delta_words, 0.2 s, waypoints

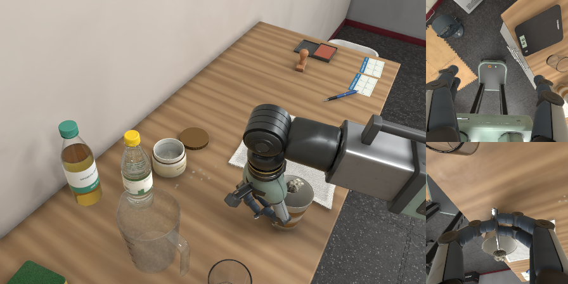R 131 591 426, 13 98 12, -62 -1 78, 2, tips 0 -11 130, 12 8 131, -12 8 131. L 150 387 -36, 0 100 0, -36 0 93, 126, tips 0 75 145, 12 -74 147, -12 -74 147. Camera 712, 4 69 72, 100 -5 0

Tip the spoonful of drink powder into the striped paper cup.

R left 1 up 13 near 2 tipnear 7 tipleft 8 close 2t500503498i500497499m500499498 L right 0
